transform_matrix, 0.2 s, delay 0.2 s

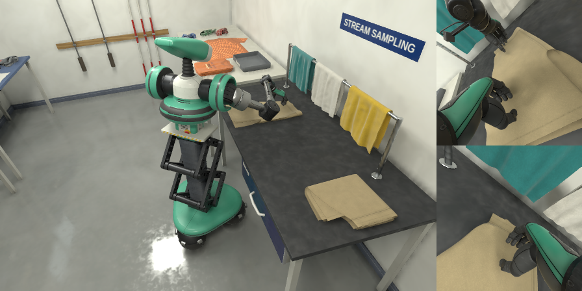R 580 -365 850, -1 0 -100, 56 -83 -1, 39, tips 15 19 124, 21 73 125, 4 75 125, -13 76 122, -28 78 109. L 446 -119 851, 1 1 -100, -65 76 0, 28, tips 16 -29 122, 21 -71 124, 4 -73 124, -13 -76 122, -28 -78 109. Base. Camera -1095 -776 1830, 69 38 -62, 44 -90 -7
right matrix: 0.831 0.557 -0.008 0.580 0.557 -0.831 0.003 -0.365 -0.005 -0.007 -1.000 0.850; gripper: 0.039; thumb: 0.015 0.019 0.124; index: 0.021 0.073 0.125; middle: 0.004 0.075 0.125; ring: -0.013 0.076 0.122; little: -0.028 0.078 0.109
left matrix: -0.761 -0.649 0.006 0.446 -0.649 0.761 0.008 -0.119 -0.010 0.002 -1.000 0.851; gripper: 0.028; thumb: 0.016 -0.029 0.122; index: 0.021 -0.071 0.124; middle: 0.004 -0.073 0.124; ring: -0.013 -0.076 0.122; little: -0.028 -0.078 0.109
base: 0.000 0.000 0.000

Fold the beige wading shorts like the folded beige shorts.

right matrix: 0.878 0.478 -0.003 0.622 0.478 -0.878 -0.001 -0.339 -0.004 0.000 -1.000 0.850; gripper: 0.042; index: 0.021 0.075 0.125; middle: 0.004 0.076 0.125
left matrix: -0.761 -0.649 0.006 0.495 -0.649 0.761 0.008 -0.065 -0.010 0.002 -1.000 0.851; gripper: 0.042; thumb: 0.015 -0.019 0.124; index: 0.021 -0.075 0.126; middle: 0.004 -0.075 0.125
